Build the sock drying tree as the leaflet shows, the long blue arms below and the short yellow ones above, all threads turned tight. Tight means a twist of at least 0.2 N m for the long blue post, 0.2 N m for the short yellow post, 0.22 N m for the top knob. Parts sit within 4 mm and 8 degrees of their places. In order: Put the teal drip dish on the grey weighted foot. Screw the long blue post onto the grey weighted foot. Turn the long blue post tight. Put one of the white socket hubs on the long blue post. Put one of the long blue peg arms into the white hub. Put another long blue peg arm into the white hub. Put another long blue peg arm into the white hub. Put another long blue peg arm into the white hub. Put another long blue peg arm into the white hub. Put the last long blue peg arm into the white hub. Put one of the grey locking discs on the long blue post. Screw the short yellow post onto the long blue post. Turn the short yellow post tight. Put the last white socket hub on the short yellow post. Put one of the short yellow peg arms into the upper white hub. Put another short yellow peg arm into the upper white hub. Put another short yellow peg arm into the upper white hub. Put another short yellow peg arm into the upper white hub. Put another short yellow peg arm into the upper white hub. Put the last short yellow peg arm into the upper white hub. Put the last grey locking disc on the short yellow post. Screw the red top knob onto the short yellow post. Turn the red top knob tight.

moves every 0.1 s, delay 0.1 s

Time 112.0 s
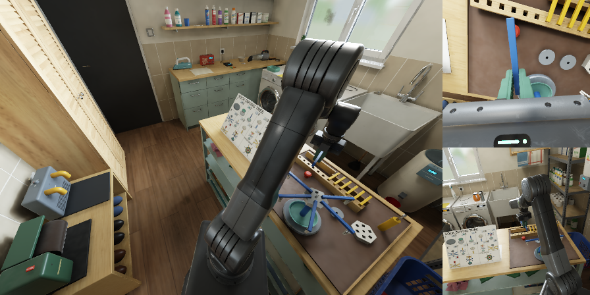C543 R609629365500600500574500432009e545522323

R479486444499488500500
R481492449499490500500
R484498456499493500500
R488505470
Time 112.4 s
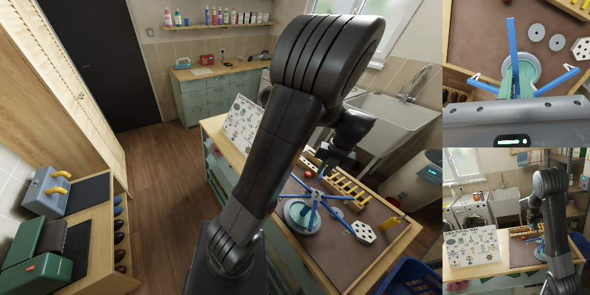C543 R601624342500600501583500445009e534514307

R493510483
R497508493
hold
R499500500500499500500
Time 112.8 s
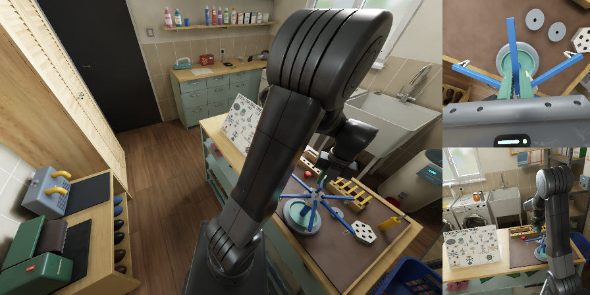C543 R598627336500600500584500446009e532513303

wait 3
R499499500
hold
R499499501
hold
hold
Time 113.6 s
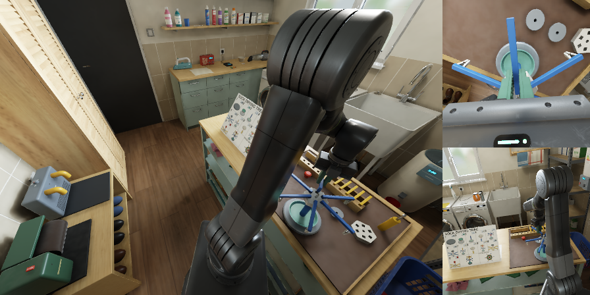C543 R598627336500600500585500447009e532513304

hold
R499500499
R499501499
R499503500
R499504500
R499505500
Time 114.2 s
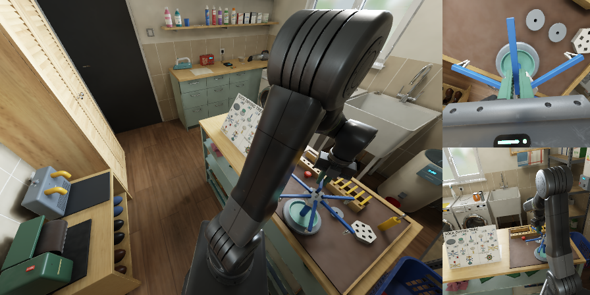C543 R598628336500600500585500447009e532513304

R499506499
R499508499
R499508500
R499507500
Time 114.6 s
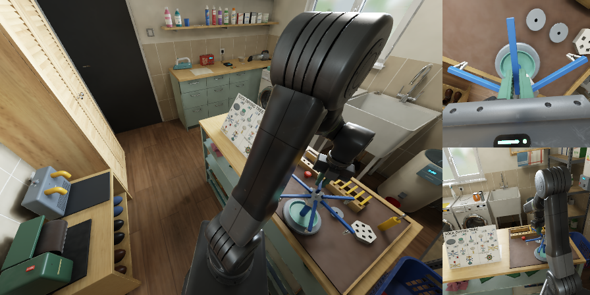C543 R598631336500600500585500447009e534513305

R499506500
R499503500
hold
hold
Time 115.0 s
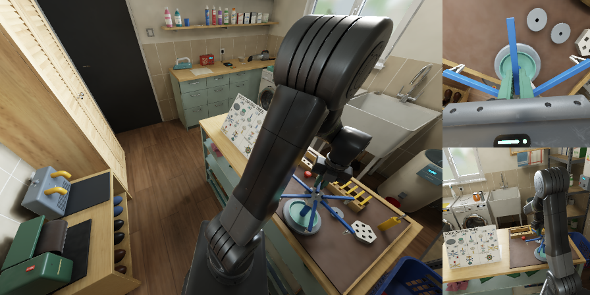C543 R598634336500600500585500447009e535514306

R499500500500500500512
hold
hold
hold
R499492500
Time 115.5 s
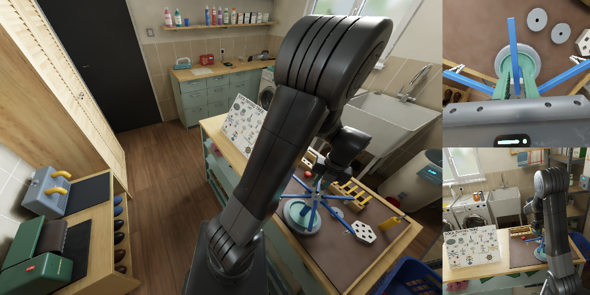C543 R598634336500600500585500447021e535514306

R501480500
R510471504498503501500
R525470510495507503500
R538479516492510506540
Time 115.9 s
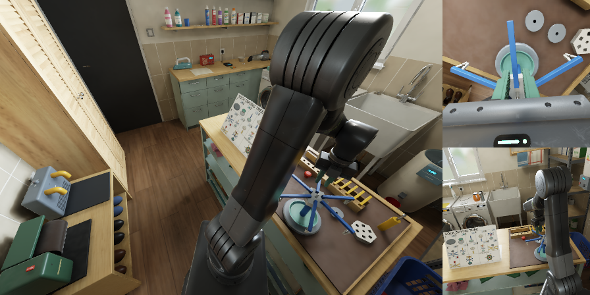C543 R601626337499600499584500446021e534513305

R546495519491512507540
R545513518491513508540
R538530514491513508540
R528542510491513509540
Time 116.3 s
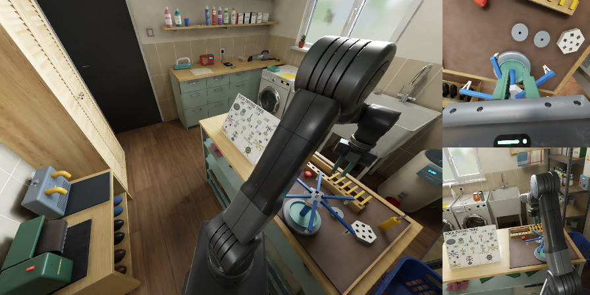C543 R619623344488598488573501432022e551523316

R517549505492513509526
R507553501493513509500
R499554498493513509500
R495550496494512508500
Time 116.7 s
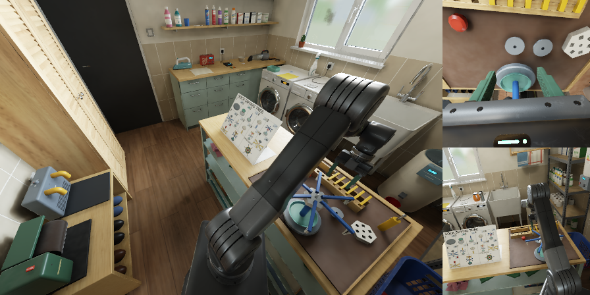C543 R627644347471593479558500419070e571541328

R493543495496509506500
R493533496498505503500
R494523497500502501500
R496513498
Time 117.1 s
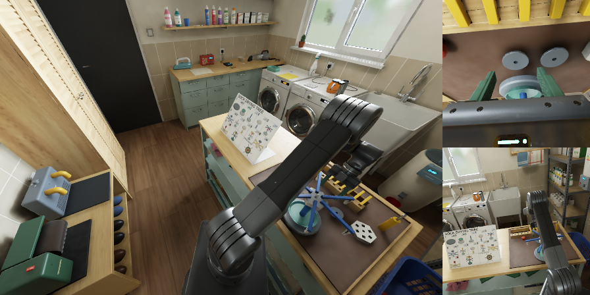C543 R625664345459588478547500412070e581554333

R498504498
R499500499
R499499499
hold
R497502499
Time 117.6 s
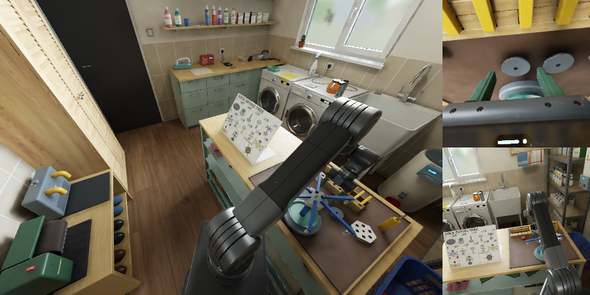C543 R624667345459588478546500411070e582555333

R494507498
R493510497
R494509496
R495507497
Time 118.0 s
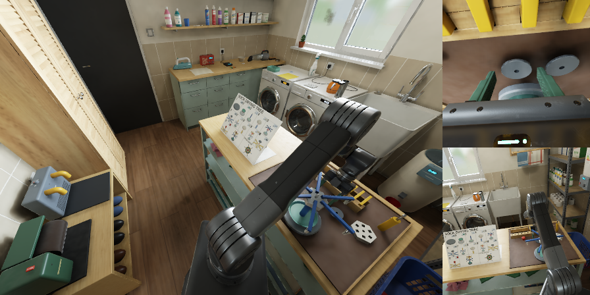C543 R622671344459588478546500411070e582555334

R496505498
R497503499
hold
hold
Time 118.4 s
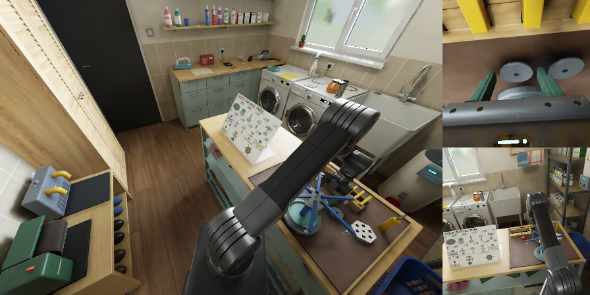C543 R621673344459588478546500411070e582556334

R499499499500500500475
hold
hold
hold
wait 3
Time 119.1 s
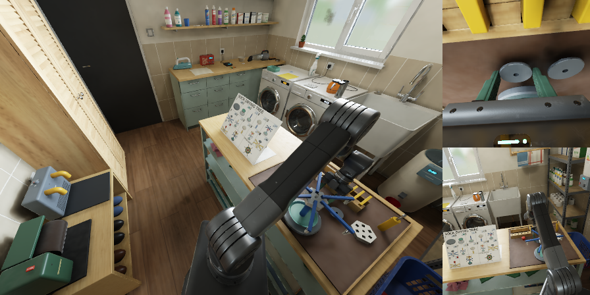C543 R621673344459588478546500411055e582556334

hold
R499485499
R498470499500502500500
R497455499500506500500
R496445498500509500500
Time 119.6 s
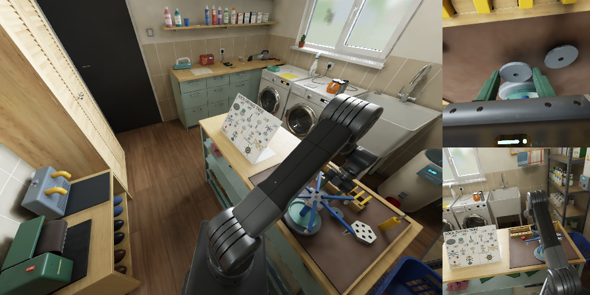C543 R621665344458588479544500410055e580552333

R494440497500511500500
R491441495500512501500
R488442493500513501500
R484443490500513501500
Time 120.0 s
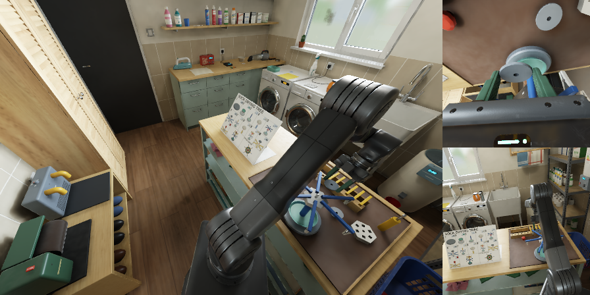C543 R618639342455588487528500404055e572539325

R476447486500512500500
R469455481500512500500
R461469475500513501500
R457485471500512501500
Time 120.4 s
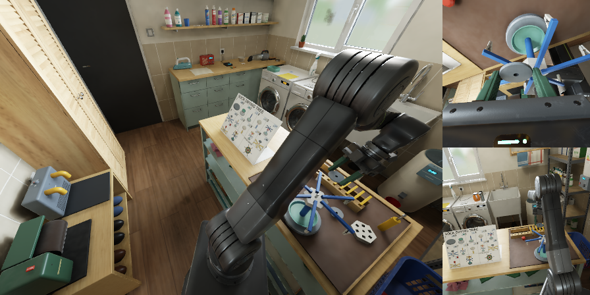C543 R607618336454589496510500400055e558525313

R460501473500509500500
R467513478500506500500
R478517486499503501500
R488515492499501500500
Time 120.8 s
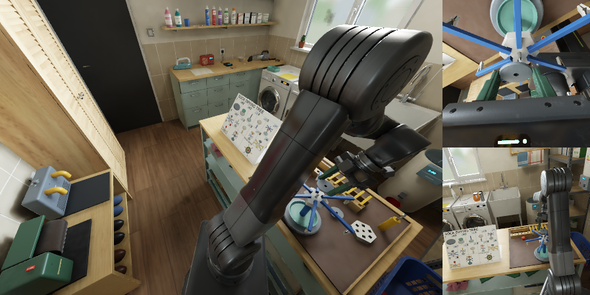C543 R592620325453588502497500400055e545517304

R495508497
R497502499
hold
hold
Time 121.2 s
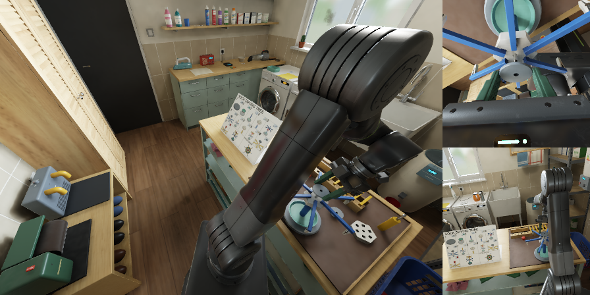C543 R590623324453588501497500400055e544516303

R500500500
R500501500
R499502500
R498503500
R499505500
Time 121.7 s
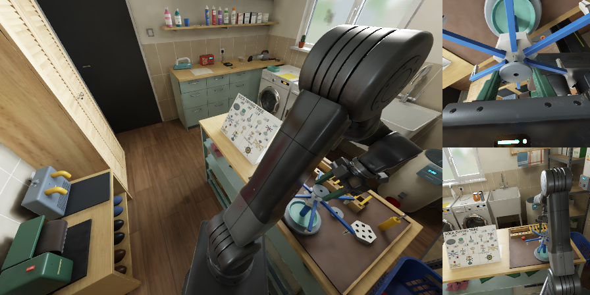C543 R590624324453588501497500400055e545516304

R499507500
R499510500
R499512500
R499510500
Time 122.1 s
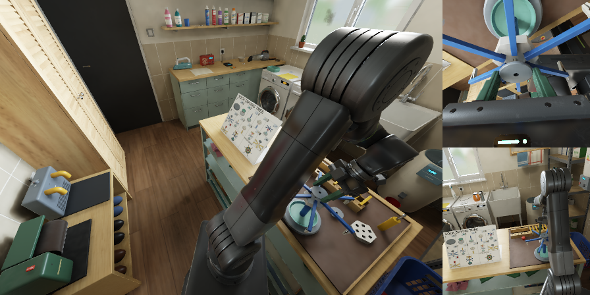C543 R590627324453588501497500400055e547517305

R499507500
hold
hold
hold
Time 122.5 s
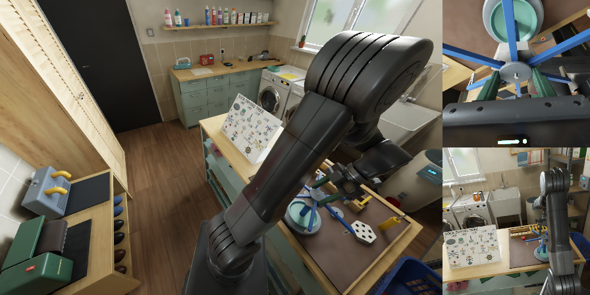C543 R590630324453588501497500400055e548518305

R499500500500500500511
hold
hold
R499499500
R503493499500499500500
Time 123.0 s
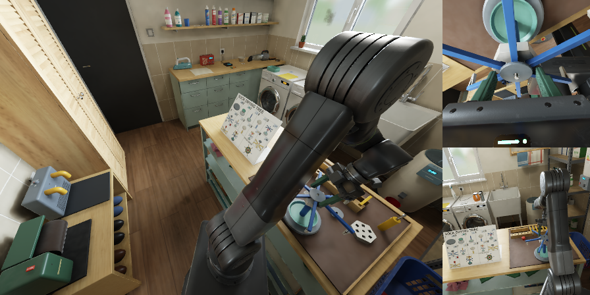C543 R590630324453588501497500400066e548518306

R511482498500496499500
R524480495501486497500
R537487491501472495500
R543497489501461494480
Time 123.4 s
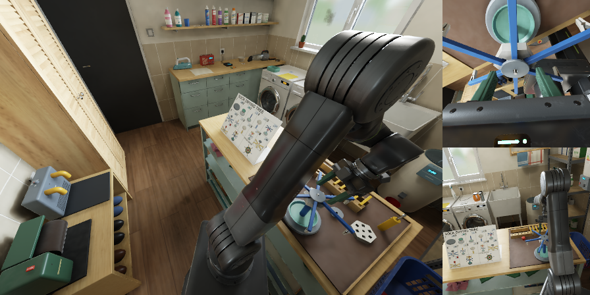C543 R596625323455589497506500400066e549518305

R542502490502457493500
R540504491504457493500
R540506492505457494500
R541508493505456495500
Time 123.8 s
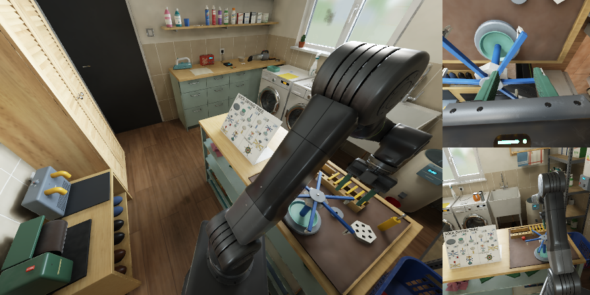C543 R614625318471593478562501422048e555522309

R540509494506456495500
R540510494507456496500
R539510494508456497500
R538512495508457499500
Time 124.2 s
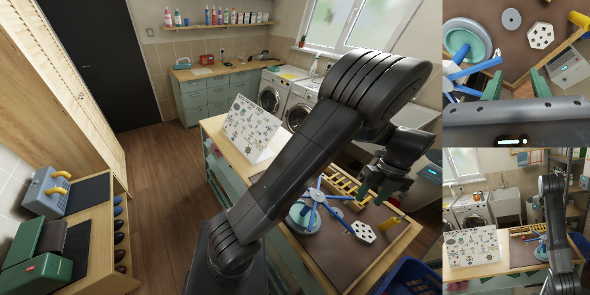C543 R632628316493597475597501476046e559525310

R537512496508457500500
R537513497507456501500
R536513496507456502500
R534515496507457503500
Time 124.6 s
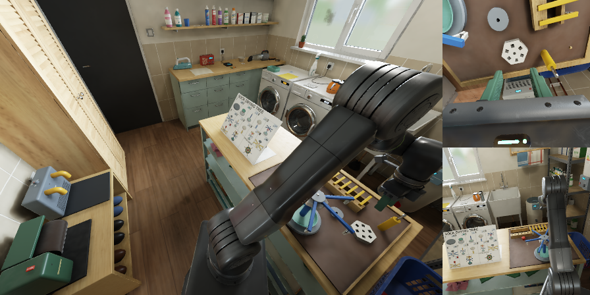C543 R649634314505599486591501541046e567529308

R533516496506457504500
R531519496504461505500
R530522496503467504500
R524522497502477503500
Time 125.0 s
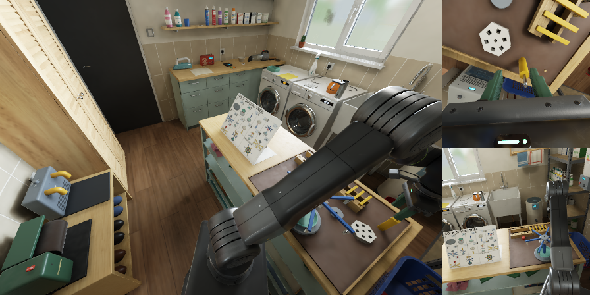C543 R664641312503600498550501587046e581539306

R515519497501489501500
R507513499
R501505499500499500500
hold
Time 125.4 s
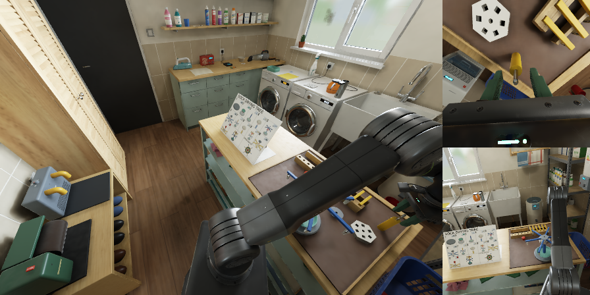C543 R672650311500600500530500595046e589549306

R499499500
hold
R499505500
R499516499
R499522499
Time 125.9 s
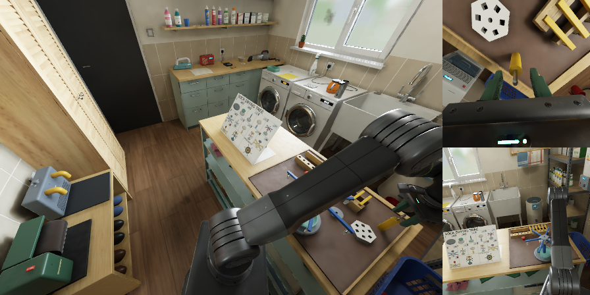C543 R672651311500600500529500596046e590549307

R499521500
R499516500
R499511500
R499506500
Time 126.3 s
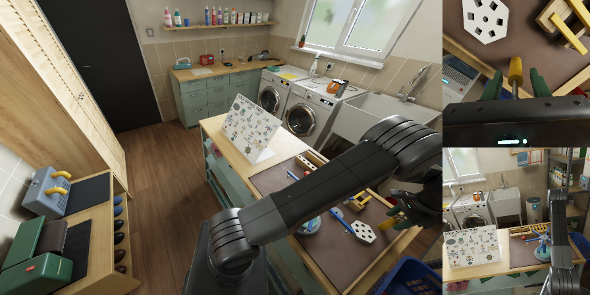C543 R672660311499600500529500596046e592553307

hold
R498500500
R499500499500500499468
hold
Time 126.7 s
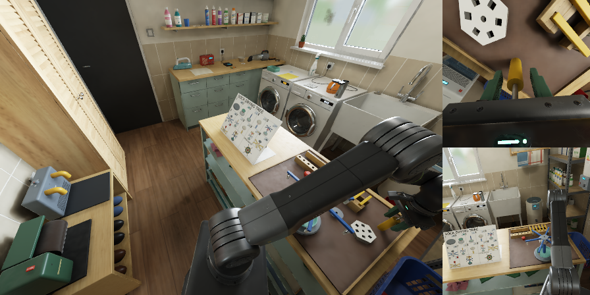C543 R672662311499600500529500596046e593554307

hold
R499499500
hold
hold
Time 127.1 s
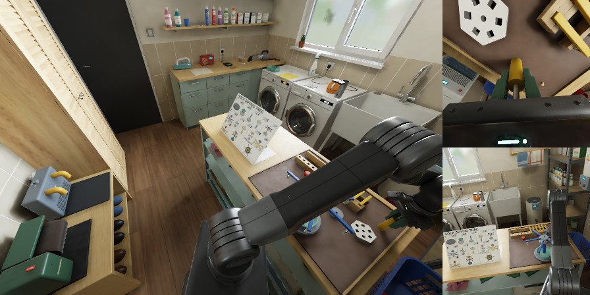C543 R672662311500600500529500596023e593554307

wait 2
R499485500
R498470500
R492455501501498500500
R485449502500495500500
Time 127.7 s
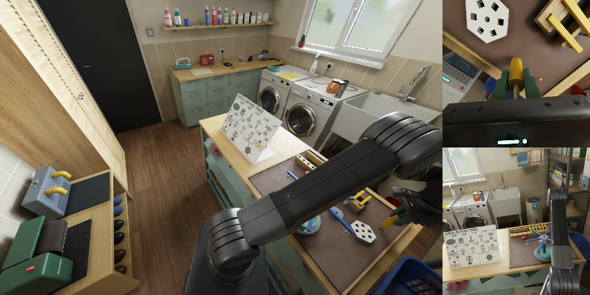C543 R671654311500600500529500596023e591551307

R474448503500491500500
R464453505500488501500
R457458506500487501500
R453464507500486501500
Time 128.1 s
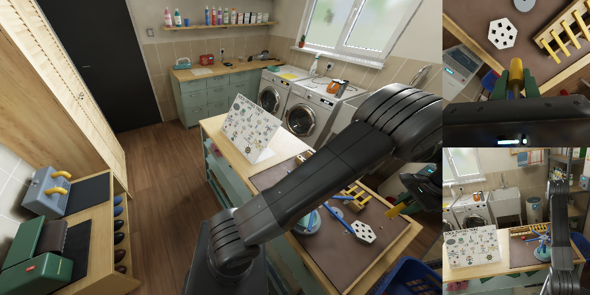C543 R659632313501600500515500599023e577536305

R450468508500486500500
R448471508500486500500
R445474508500486501500
R444477508500487501500
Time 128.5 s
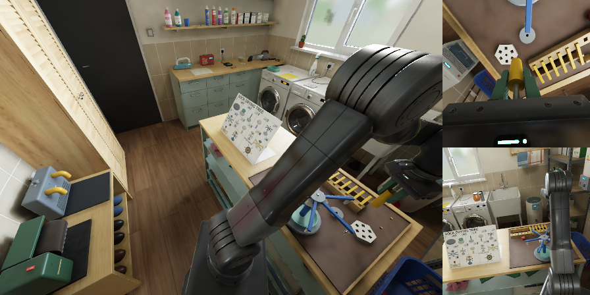C543 R638619317501600500494500600023e557522303

R444480509500487501500
R443482509500486501500
R442485509500486501500
R442490509500487500500
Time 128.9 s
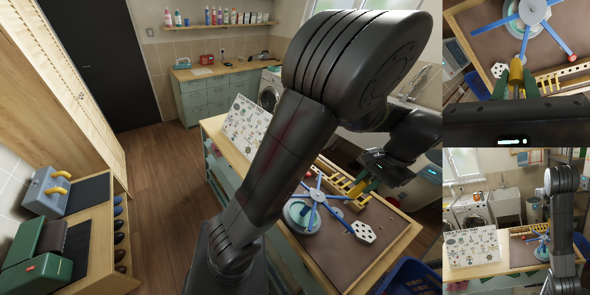C543 R614610320501600500474500596023e536513298

R448496508500490500500
R457502506500494501500
R471508504
R484511503500499501500
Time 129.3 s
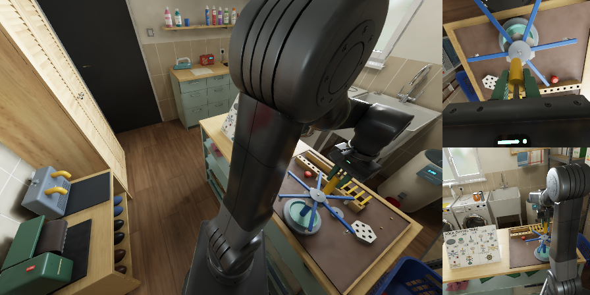C543 R594610323501600500462500592023e519509291

R493508502
hold
hold
hold
R499500500500497500500
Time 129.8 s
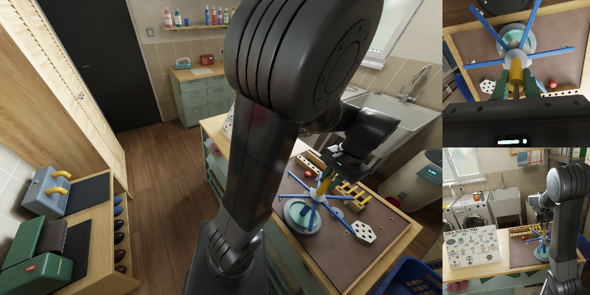C543 R591612324500600500461500592023e517509291

R499501499500494500500
R499502499
R500503500
R500505500
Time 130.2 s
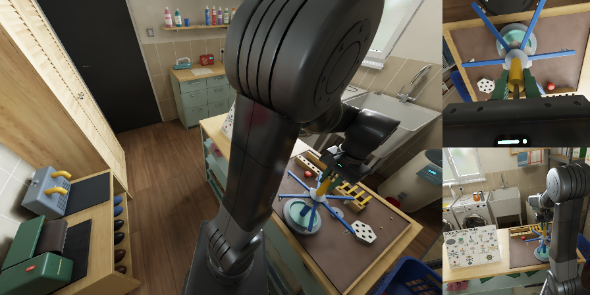C543 R591613324500600500456500590023e517509291

R499506500
R499504500
hold
hold
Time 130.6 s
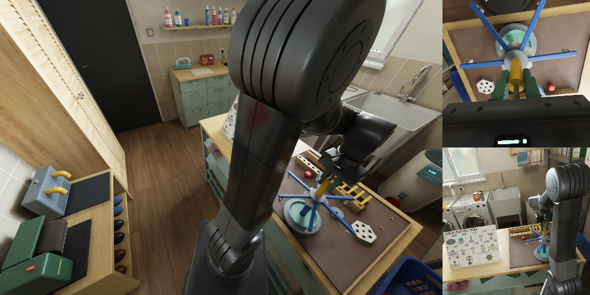C543 R591615324500600500456500590023e518509292

R500500500500523499500
R500500500500547499500
R500500500500555500500
R500500500500556500500
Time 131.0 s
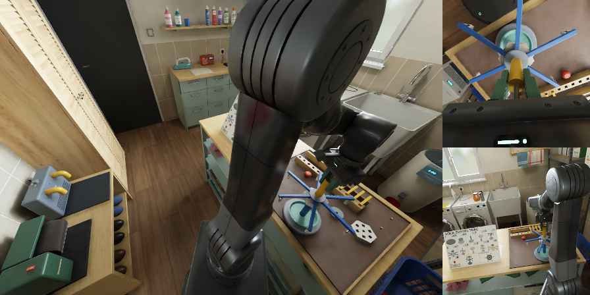C543 R591615324500600500500500600023e518509292

R499500500499556500500
R499500500500556500500
R499500500500556500500
R500500501500556500500
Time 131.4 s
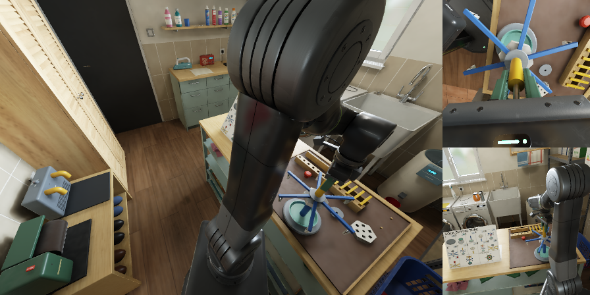C543 R591615324500600500575500566023e518509292

R500500501500556500500
R500500501500556500500
R500500501500556500500
R500500501500557500500
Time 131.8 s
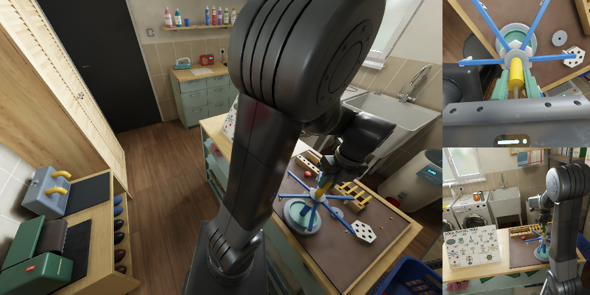C543 R591615324500600500599500488023e518509292

R500500501500557500500
R500500501500556500500
R500500501500556500500
R500501501500556500500
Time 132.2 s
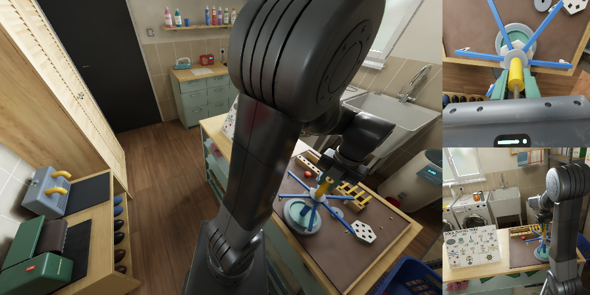C543 R591615324500600500556500417023e518509292

R501501501500556500500
R501501500500556500500
R501501500500556500500
R501501500500556500500
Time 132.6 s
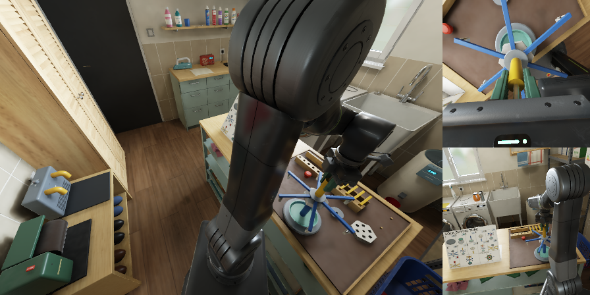C543 R591615324500600500475500403023e519509292

R501501500500556500500
R501501500500556500500
R500501500500557500500
R500501500500557500500
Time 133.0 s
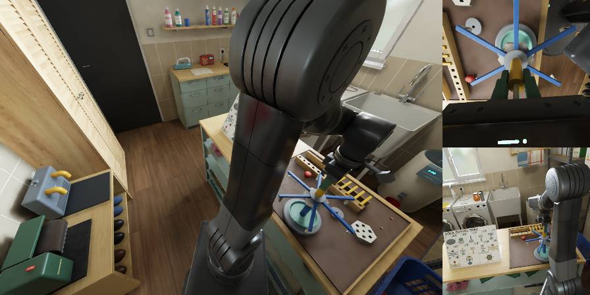C543 R591615324500600500411500455023e519509292

R500501500500556500500
R500501500500556500500
R500501500500556500500
R500501500500552500510
